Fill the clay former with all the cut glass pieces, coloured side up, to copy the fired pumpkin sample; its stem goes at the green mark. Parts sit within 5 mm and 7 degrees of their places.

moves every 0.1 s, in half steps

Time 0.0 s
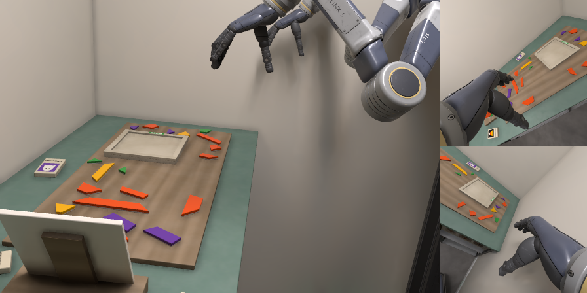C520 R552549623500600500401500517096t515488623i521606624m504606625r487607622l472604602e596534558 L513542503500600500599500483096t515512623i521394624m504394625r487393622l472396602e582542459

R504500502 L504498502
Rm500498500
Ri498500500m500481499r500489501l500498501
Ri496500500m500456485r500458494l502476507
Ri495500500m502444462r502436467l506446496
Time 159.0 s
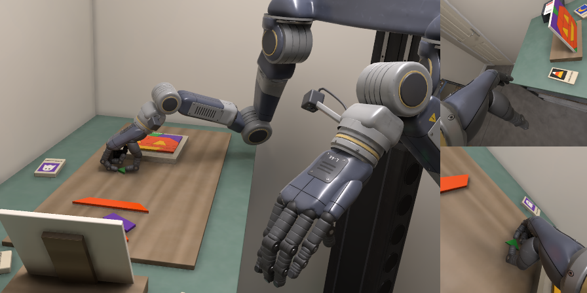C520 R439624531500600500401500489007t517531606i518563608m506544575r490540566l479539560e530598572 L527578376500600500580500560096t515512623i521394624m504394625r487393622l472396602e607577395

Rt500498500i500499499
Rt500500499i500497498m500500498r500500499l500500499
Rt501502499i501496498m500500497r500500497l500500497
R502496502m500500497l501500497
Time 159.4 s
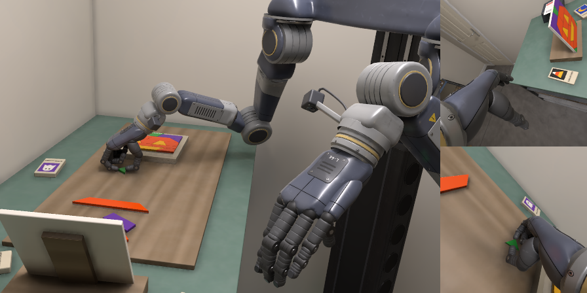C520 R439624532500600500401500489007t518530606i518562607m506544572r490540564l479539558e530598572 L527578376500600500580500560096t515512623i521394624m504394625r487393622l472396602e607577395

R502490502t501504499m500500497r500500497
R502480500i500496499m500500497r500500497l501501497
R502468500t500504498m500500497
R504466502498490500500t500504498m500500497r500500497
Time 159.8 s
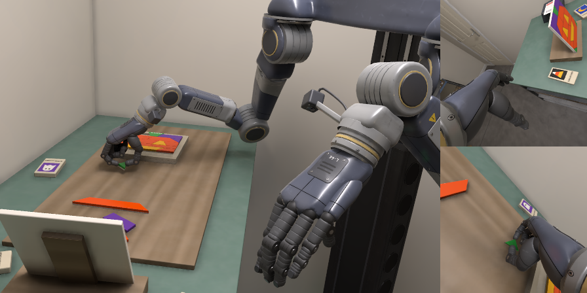C520 R440619531500600500401500488007t518531606i518562608m506544569r490540561l479540555e528597574 L527578376500600500580500560096t515512623i521394624m504394625r487393622l472396602e607577395

R509470507498472498500m500500497r500501497l500500498
R513476513500456500500e501480534
R517482516500444500500i501496498m500501497l500501498e506478539
R519488516500438500500e504472541
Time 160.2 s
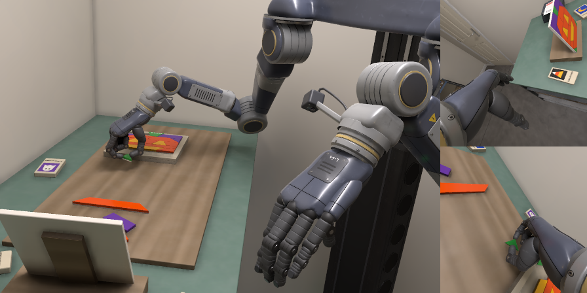C520 R442615534501600500411501454007t518531606i518562608m506544565r491541558l479540553e528592581 L527578376500600500580500560096t515512623i521394624m504394625r487393622l472396602e607578395

R520492518500438500500r499501499l500501499
R520494518498438500500
R521494516498438500500
R523494516500438500500
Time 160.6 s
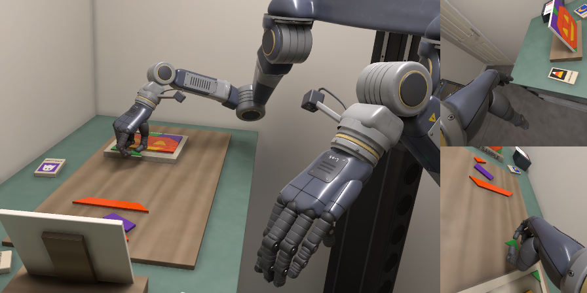C520 R447614538500600500441500419007t518531606i518562608m506545564r490542557l479541552e527585589 L527578376500600500580500560096t515512623i521394624m504394625r487393622l472396602e607577395

R524494518500438500500e478474520
R524496518500438500500e474476516
R524496518500438500500e471474513
R526496520500438498500e469474513
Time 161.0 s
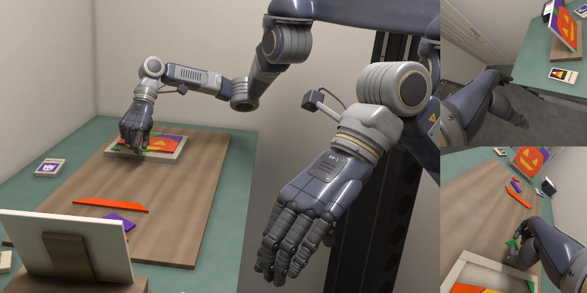C520 R452613542500600501485501401007t518531606i518562608m506545564r490542557l479541552e523580593 L527577376500600500580500560096t515512623i521394624m504394625r487393622l472396602e607577395

R528498523500436498500
R530500525500438500500
R534500527500438500500
R541502532500438500500
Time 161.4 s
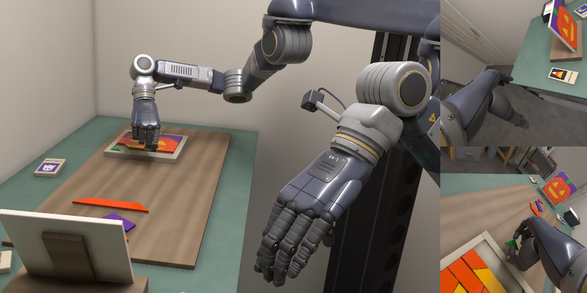C520 R458613548500600500532500405007t518531606i518562608m506545564r490542557l479541552e517574596 L527577376500600500580500560096t515512623i521394624m504394625r487393622l472396602e607578395

R547504538500438500500
R549510541500448500500
R547520536500466498500
R534518525500482498500
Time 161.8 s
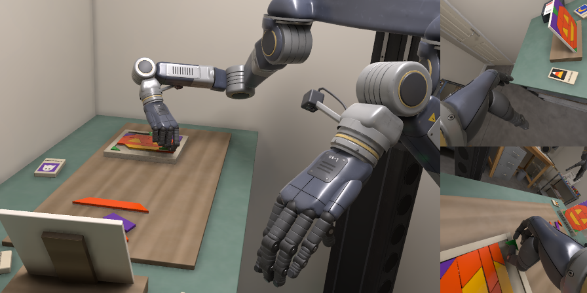C520 R468616556500600500561500421007t518531606i518562608m506545564r490542557l479541552e519572598 L527577376500600500580500560096t515512623i521394624m504394625r487393622l472396602e607578395

R517508512
hold
R502500500502500500500
hold
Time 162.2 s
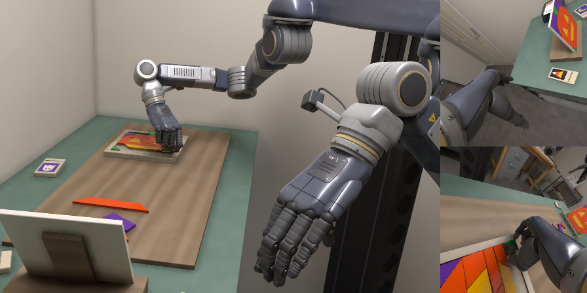C520 R469617556500600501562500422007t518531606i518562608m506545564r490542557l479541552e520572599 L527578376500600500580500560096t515512623i521394624m504394625r487393622l472396602e607578395

hold
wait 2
R500502498510500503500
R500506498517500508500
R502504498514500505500
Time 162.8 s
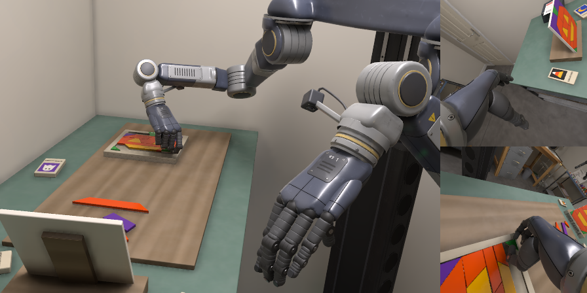C520 R468618556498600507562507422007t518531606i518562608m506545564r490542557l479541552e520571599 L527577376500600500580500560096t515512623i521394624m504394625r487393622l472396602e607578395

R502502500506500503500
R502506500
R502510500
R502508500
